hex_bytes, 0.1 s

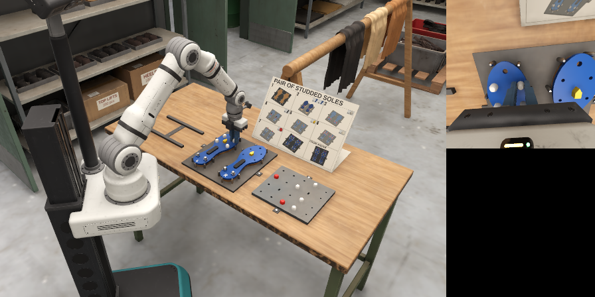R 52 990 1411, 1 100 1, 76 0 -65, 15. Base. Camera 1022, 0 59 80, 100 0 0

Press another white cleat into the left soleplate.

7FC8067D2800800800FF7800800800
